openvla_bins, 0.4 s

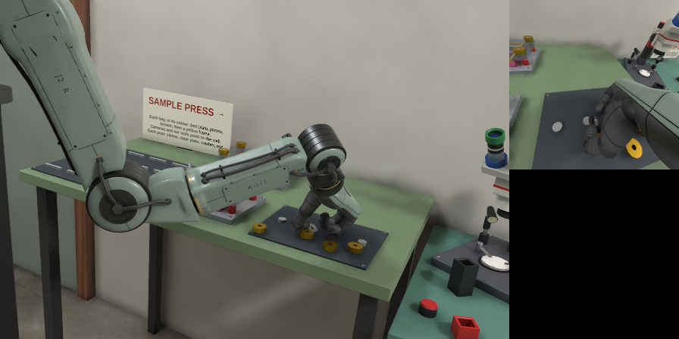R 125 128 1026, -37 75 55, 85 3 53, 19, tips 23 30 128, 23 83 130, 8 52 89, -13 48 80. Camera 431, 8 -95 -31

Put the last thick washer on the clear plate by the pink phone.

128 128 128 128 128 128 31 128 132 128 129 124 128 128 128 128 128 128 128
